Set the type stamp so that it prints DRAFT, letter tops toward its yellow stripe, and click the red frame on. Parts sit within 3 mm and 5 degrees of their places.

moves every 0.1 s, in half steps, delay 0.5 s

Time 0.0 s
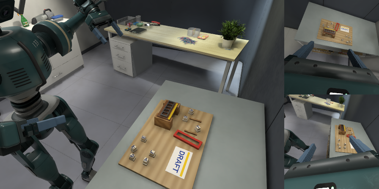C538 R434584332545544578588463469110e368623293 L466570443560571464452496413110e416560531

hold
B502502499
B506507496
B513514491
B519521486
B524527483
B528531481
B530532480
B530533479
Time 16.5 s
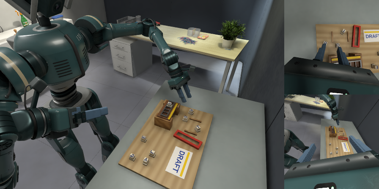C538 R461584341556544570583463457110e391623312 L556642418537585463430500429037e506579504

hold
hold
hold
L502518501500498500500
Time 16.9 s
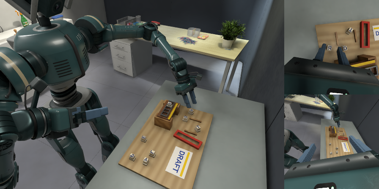C538 R461584341556544570583463457110e391623312 L560652418533587463426500433037e507582500

L506536501500496500500
L504540500
L503530499
L500518500
hold
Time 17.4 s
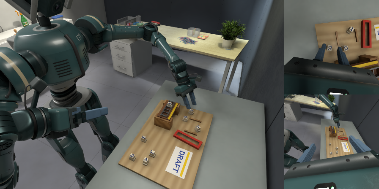C538 R461584341556544570583463457110e391623312 L560653418534587463426500433037e507583500

hold
L500500500500500500463
hold
hold
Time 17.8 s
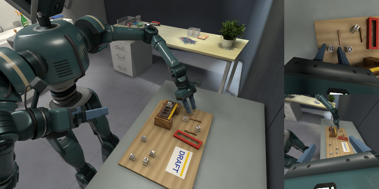C538 R461584341556544570583463457110e391623312 L561660418534587464427500432037e507586498

hold
hold
hold
hold
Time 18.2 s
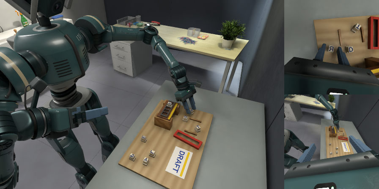C538 R461584341556544570583463457110e391623312 L561661418534587464427500432031e507586498

hold
L500482500
L500460500
L496436498500498500500e501466512
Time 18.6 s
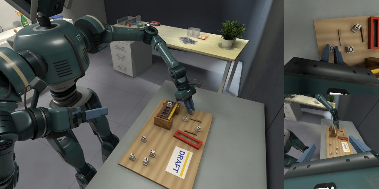C538 R461584341556544570583463457110e391623312 L561661418534587464427500432015e507586498

L488422497501496503500
L474416490500492504500
L457422484499486506500
L438442478499480506500
L422462473500478509500
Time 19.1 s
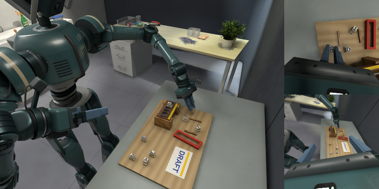C538 R461584341556544570583463457110e391623312 L561653418534587464427500431015e507583500

L415484470499476513500
L415496470497474512500
L422506473498476510500e509500476
L434510476498480508500e510500469
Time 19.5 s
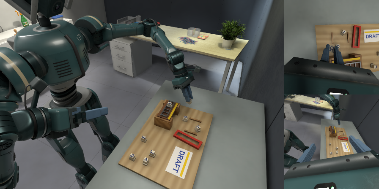C538 R461584341556544570583463457110e391623312 L552637415535588467435497424015e507576502

L455514484499486506500e507500479
L476514491498494504500e503504488
L489508495498498504500e501504498
hold
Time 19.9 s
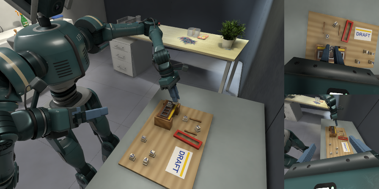C538 R461584341556544570583463457110e391623312 L534635408534590471450491414015e509576497

hold
hold
L502510501498500499500
L500518500
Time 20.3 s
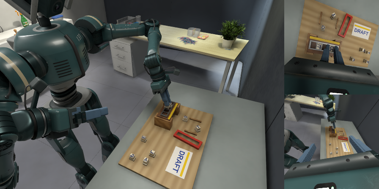C538 R461584341556544570583463457110e391623312 L527637406532591473456489411015e510576494

L499520502498500499500
L499516502498502499500
L500512500
L500510500498500499500
L500508500
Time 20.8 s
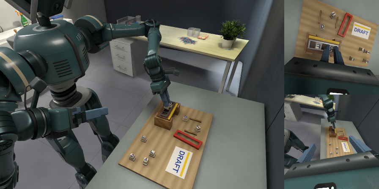C538 R461584341556544570583463457110e391623312 L527639406532590472456488411015e510577494

hold
L502502501501500498500
L504502500503500495500
L503504499507500490500
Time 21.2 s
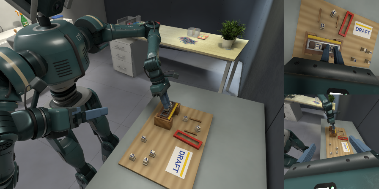C538 R461584341556544570583463457110e391623312 L527642406533590471455488411015e509579495

L498506499509500484500
L496508498508500484500
L496510498506500487500
L496508498503500493500
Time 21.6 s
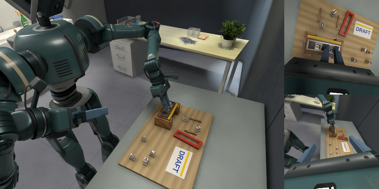C538 R461584341556544570583463457110e391623312 L528643406534590471455488411015e509579495

L498504499
hold
hold
L500500500500500500513
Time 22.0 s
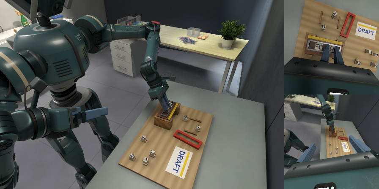C538 R461584341556544570583463457110e391623312 L527644406543587476455498411015e510580491

hold
hold
hold
hold
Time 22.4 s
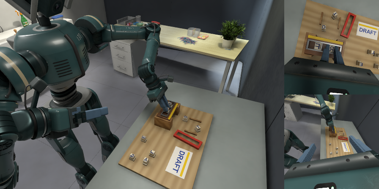C538 R461584341556544570583463457110e391623312 L527645406545586477455500411015e510581490

L500500500
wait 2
L497480501
L491458496
L479444473497500497500
L468444446497502492503e512476446
L461462423494502489500e513484420
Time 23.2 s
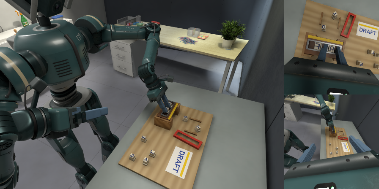C538 R461584341556544570583463457110e391623312 L527645406545586477455500411028e510581490

L458486410493502486500
L456498405493502486500
L453500401491502485500
L453500401491500485500e486510392
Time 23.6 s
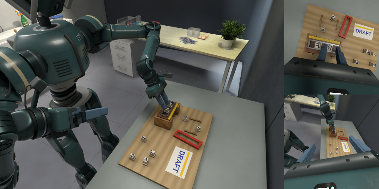C538 R461584341556544570583463457110e391623312 L524636402546585476455499411028e512577485

L454500404491502485503
L456500403491502485500
L457506407492502488500
L460526415492502490500
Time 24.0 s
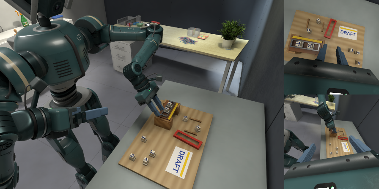C538 R461584341556544570583463457110e391623312 L515633382554579471453500412031e512578463

L467548432493502490500
L481566460496502494500
L493572486e480536482
L499560497e488524492
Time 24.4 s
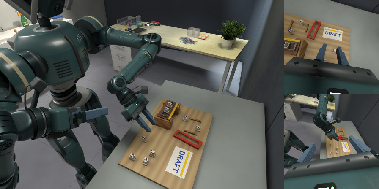C538 R461584341556544570583463457110e391623311 L505633361562571467452500412034e505581441

L500540500e494508495
L499520502e499498497
hold
hold
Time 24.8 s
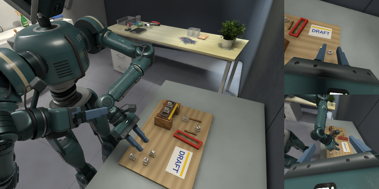C538 R461585341556544570583463457110e391623312 L499644349566566464452500412034e498590431

L502500501
L503502499
L507510494500498500500
L511520490
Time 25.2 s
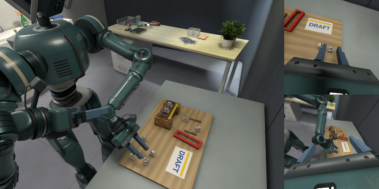C538 R461585341556544570583463457110e391623312 L499651349566566463451500413034e498590430

L512530488500498500500
L511536490500498500500
L508530493500498500500
L502522496
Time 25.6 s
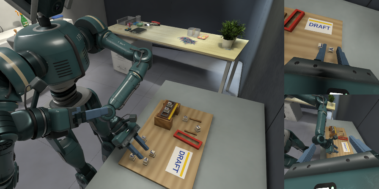C538 R461584341556544570583463457110e391623312 L500652348566566464452500412034e497591430

hold
L500504500
hold
L500500500500500500466
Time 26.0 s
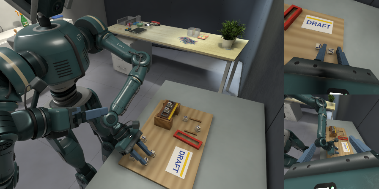C538 R461584341556544570583463457110e391623312 L502659346567566465453500412034e495595428

hold
hold
hold
hold
hold
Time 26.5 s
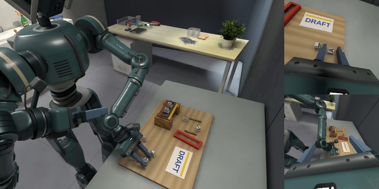C538 R461584341556544570583463457110e391623312 L503660346567566465453500412034e494596428

hold
hold
L502480501
L501458503
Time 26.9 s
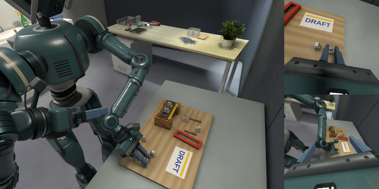C538 R461584341556544570583463457110e391623312 L502660346567566465453500412017e494596428

L504432511500506500500
L509416519500514500500
L516418532499522502500e549434560
L519434544501530503500
L521454549501536503500
L521472549500536504500
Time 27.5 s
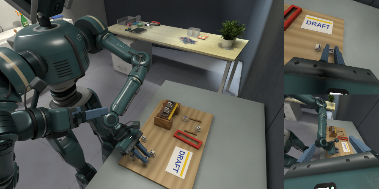C538 R461584341556544570583463457110e391623312 L503654346566566464453500412017e497591430

L521484549500536504500
L521490549501536503500
L521496549503536503500
Re500500500 L521498549503538503500e505468586
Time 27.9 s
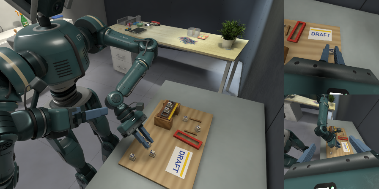C538 R461584341556544570583463457110e391623312 L506638354558566453437499422017e508579446

L521500549503538503500e500462577
L521502549503536503500e495458568
L521502549503536503500e491448553
L520502549503536503500e488438536
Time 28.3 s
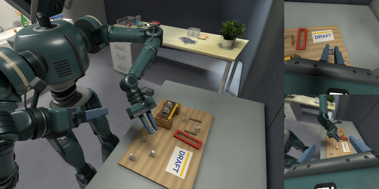C538 R461584341556544570583463457110e391623312 L510635365541568439418498442017e513573467

L515502540503530503500e488438512
L513500528501520503500e489446499
L516498523502516501500e493474506
L514500522503516499500e497506525
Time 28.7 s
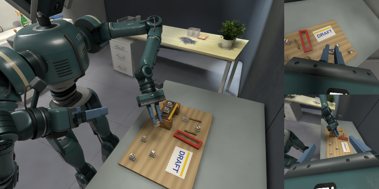C538 R461585341556544570583463457110e391623312 L515635376521570432406496467017e512564482

L512500527502522501500e501554551
L516500538501532503500
L520500549501538503500
L521502551502538501500
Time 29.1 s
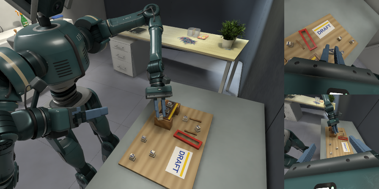C538 R461584341556544570583463457110e391623312 L518634383506571430401495486017e509554484

L520502549502538501500
L520504547504538502500
L519506544504534502500
L517506539503532499500
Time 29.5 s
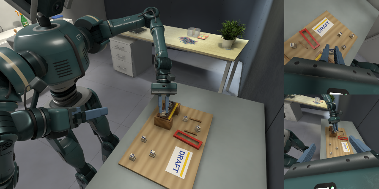C538 R461584341556544570583463457110e391623312 L522635391493572431400493504017e509568497

L513510530503524499500
L509512519502516501500
L504510511500508500500
hold
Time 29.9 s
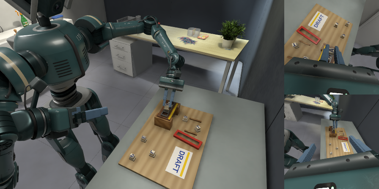C538 R461584341556544570583463457110e391623312 L526635402473573437405492531017e508575499

hold
L496506500503498499500
L493512501504496500500
L495514502502496501500
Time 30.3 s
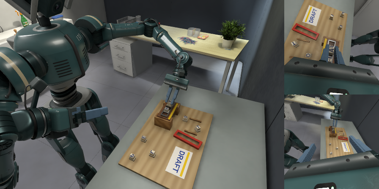C538 R461584341556544570583463457110e391623312 L529637407463574443411491545017e508577498

L499516502
L499516502
L500512500
L500508500
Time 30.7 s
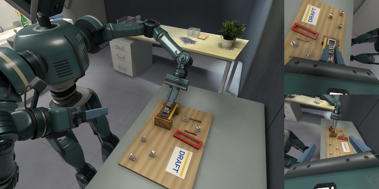C538 R461584341556544570583463457110e391623312 L528638408464575444411491545017e508577498

L501504498
L501502498
L502502496496500500500
L500504500487500499500
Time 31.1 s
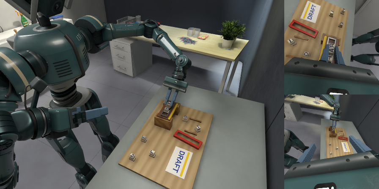C538 R461584341556544570583463457110e391623312 L528641408465575443410491543017e508578498

L501506503482500496500
L500508504482500496500
L500506504486500498500
L499506502491500500500
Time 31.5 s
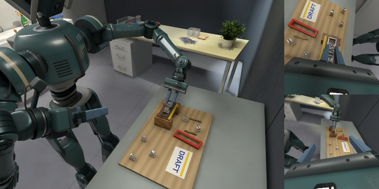C538 R461584341556544570583463457110e391623312 L528642408465574443410491544017e508579498

hold
hold
hold
L500500500500500500517
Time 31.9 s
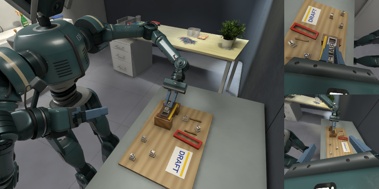C538 R461584341556544570583463457110e391623312 L528643408466568435410498544017e506583503

hold
hold
hold
hold
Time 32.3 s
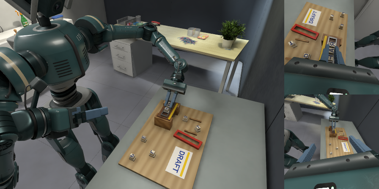C538 R461584341556544570583463457110e391623312 L528644409466566433410499544017e506583503

hold
hold
hold
L508484502
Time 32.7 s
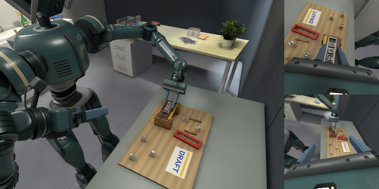C538 R461584341556544570583463457110e391623312 L528644409466566433410499544034e506583503

L522470501500500500503e505482494
L550468497501498498500
L576480489
L585502482
L582526480500500500503
L558548485
L533558491
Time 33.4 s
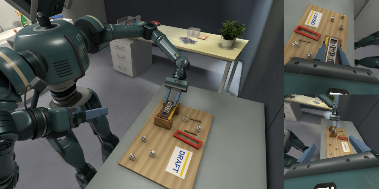C538 R461584341556544570583463457110e391623312 L533639409467567433410500544037e507581501

L515552496501498498500
L505536498
L502518501
hold
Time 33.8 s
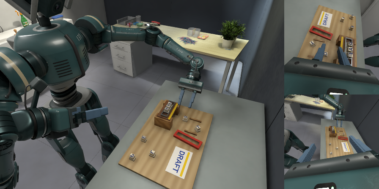C538 R461585341556544570583463457110e391623312 L549643405467566433410499544040e511586486

hold
hold
L496510498
L493522497500498500500
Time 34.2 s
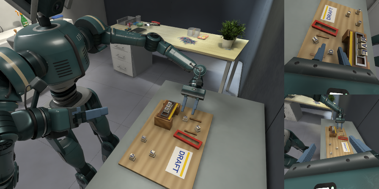C538 R461584341556544570583463457110e391623312 L551652405468567433410500543040e510591481

L494530495
L495532497
L496526498
L498520499
L500510500
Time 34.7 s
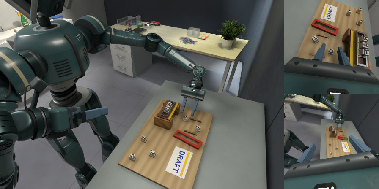C538 R461584341556544570583463457110e391623312 L550654404468567433410500543040e510592481

hold
L500500500
L500500500500500500460
hold
